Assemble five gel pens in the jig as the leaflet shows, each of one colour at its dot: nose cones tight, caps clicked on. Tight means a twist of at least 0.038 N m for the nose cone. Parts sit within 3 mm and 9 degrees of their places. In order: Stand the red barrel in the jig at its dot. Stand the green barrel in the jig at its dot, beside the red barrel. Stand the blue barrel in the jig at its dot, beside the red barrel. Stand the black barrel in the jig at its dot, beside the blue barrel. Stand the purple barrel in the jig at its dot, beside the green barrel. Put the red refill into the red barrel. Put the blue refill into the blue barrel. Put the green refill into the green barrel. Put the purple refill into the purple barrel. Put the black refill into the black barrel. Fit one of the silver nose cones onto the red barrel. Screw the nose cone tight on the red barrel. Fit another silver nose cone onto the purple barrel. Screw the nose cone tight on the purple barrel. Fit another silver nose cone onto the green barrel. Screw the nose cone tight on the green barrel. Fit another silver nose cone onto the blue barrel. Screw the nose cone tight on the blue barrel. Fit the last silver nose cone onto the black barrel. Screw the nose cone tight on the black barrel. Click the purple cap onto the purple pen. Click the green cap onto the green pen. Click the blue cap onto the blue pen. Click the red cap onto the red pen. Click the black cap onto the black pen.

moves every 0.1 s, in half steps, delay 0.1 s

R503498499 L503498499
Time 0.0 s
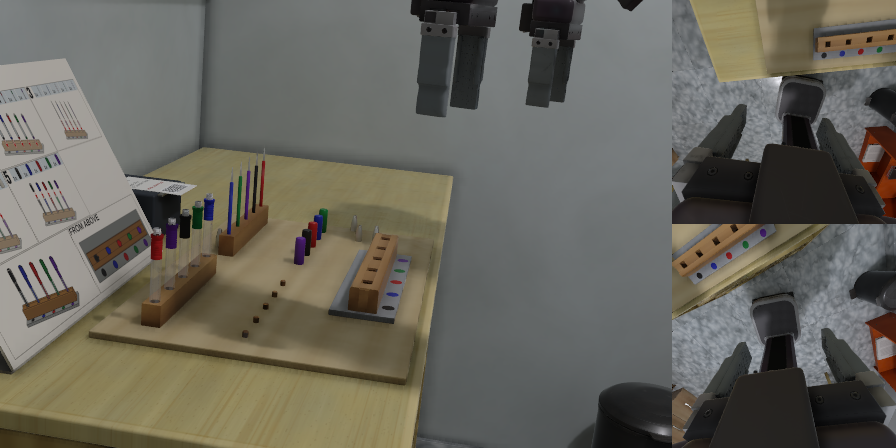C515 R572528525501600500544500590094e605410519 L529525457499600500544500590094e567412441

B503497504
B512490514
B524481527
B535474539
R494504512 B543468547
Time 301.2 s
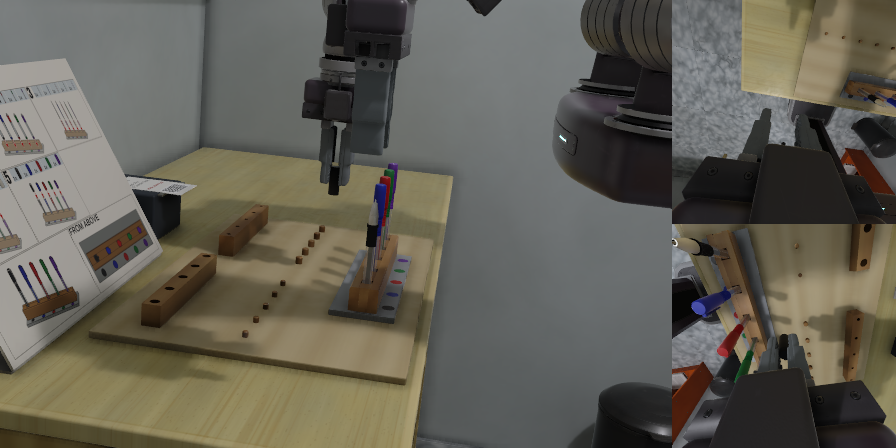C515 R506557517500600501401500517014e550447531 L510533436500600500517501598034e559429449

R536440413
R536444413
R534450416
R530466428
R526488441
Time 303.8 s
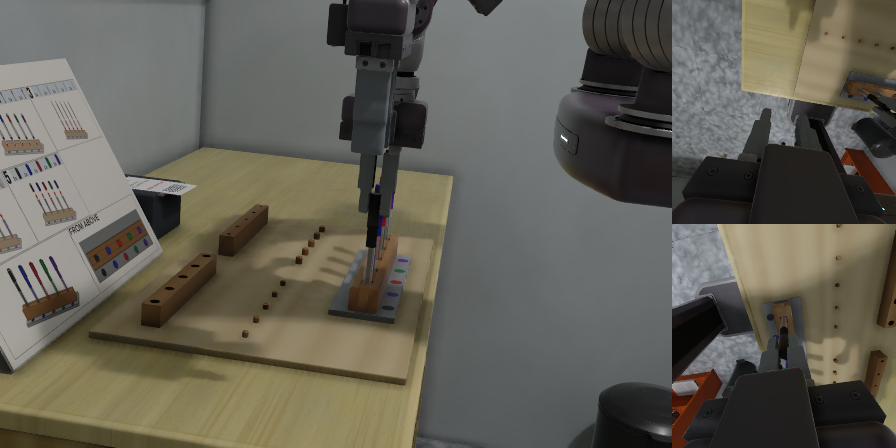C515 R516561489500600500401500516014e554451515 L510533436499600500517501598034e559429449

R503504504
R503500504500500500521
hold
R502498501
R502496501
R504494502
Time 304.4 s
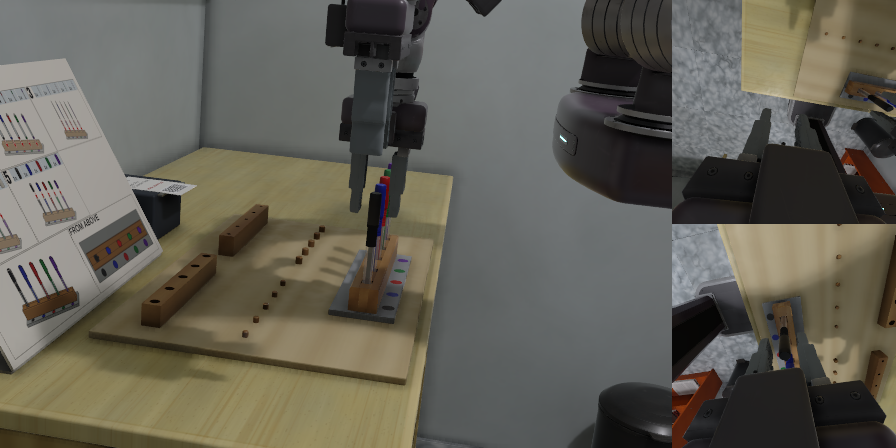C515 R516561490500600500401500516035e554451515 L509533436500600500517500598034e559429449

R503484504500502500500
R504470506500508500500
R504456518500520500500
R509450531500530500500
R509452543500534500500
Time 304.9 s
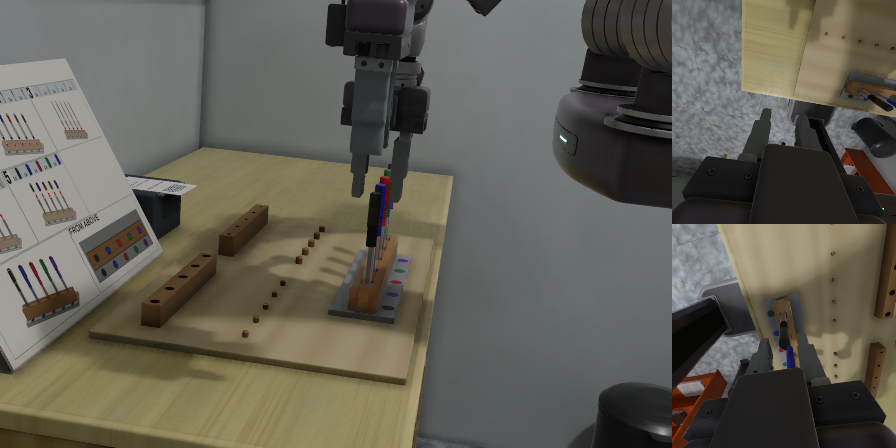C515 R517554492500600500403500526035e558445519 L510533436500600500517500598034e559429449

R510456550500536500500
R510458555501536498500
R510460555501538498500
R510460555500538500500
R511460553500536500500
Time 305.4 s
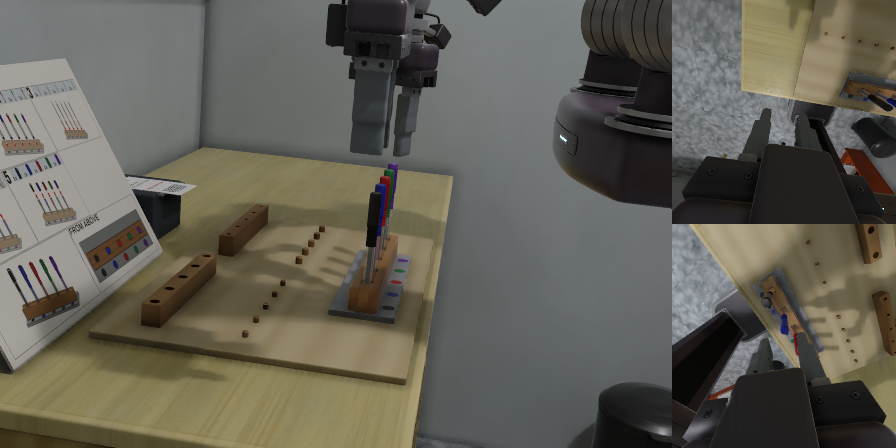C515 R519543505500600500417500556035e564436529 L510533436500600500517500598034e559429449

R512460551501534498500
R509462547501532498500
R508472538501524498500
R506482523503516499500
R503492511502508501500
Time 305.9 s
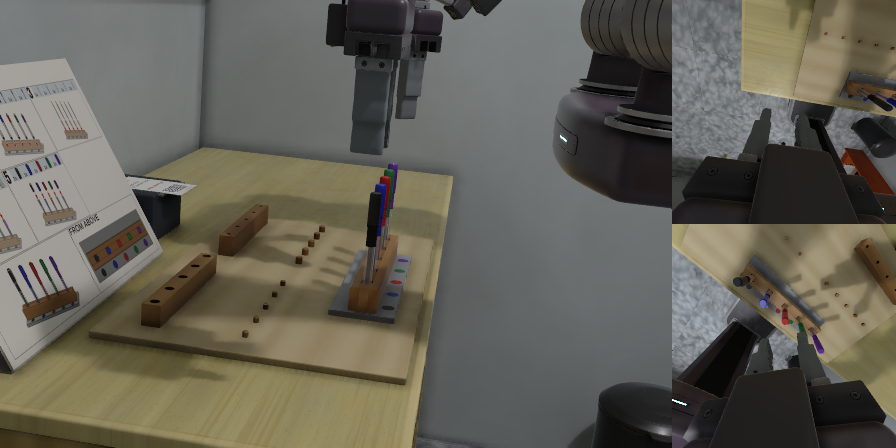C515 R521534516500600499435501576035e570431536 L510533436499600500517500598034e559429449

R503496504
hold
hold
hold
hold
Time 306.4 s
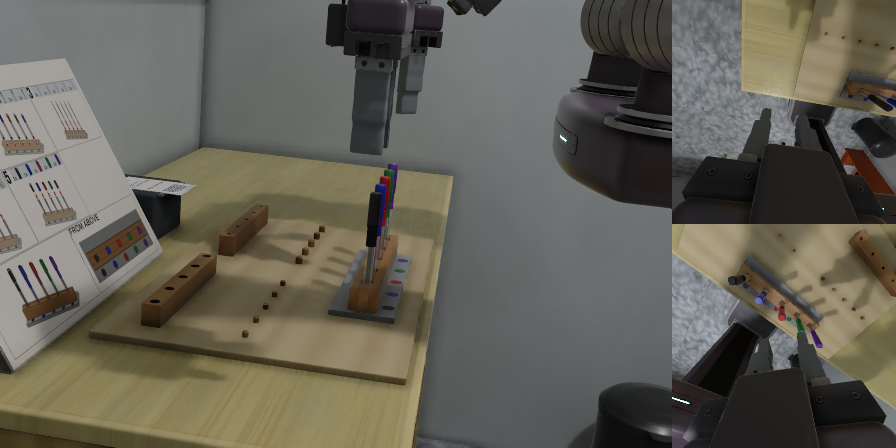C515 R521534516500600500437500578035e570431536 L510533436499600500517501598034e559429449

hold
hold
hold
hold
hold
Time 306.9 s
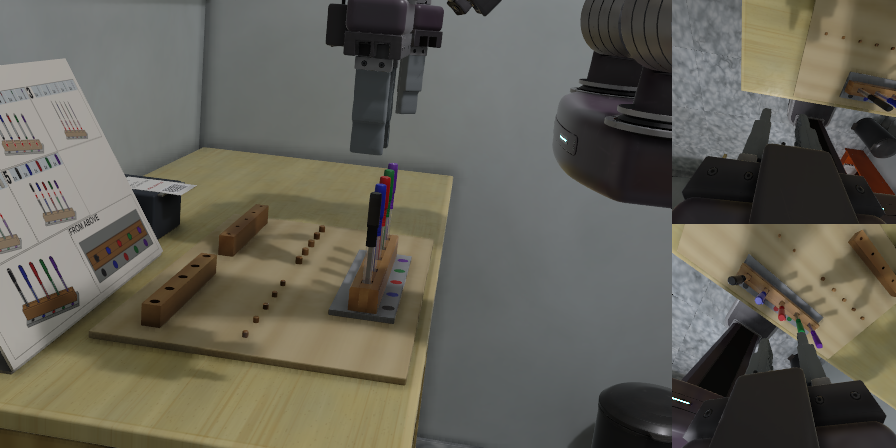C515 R521534516500600500437500577035e570431536 L510533436499600500517501598034e559429449

done
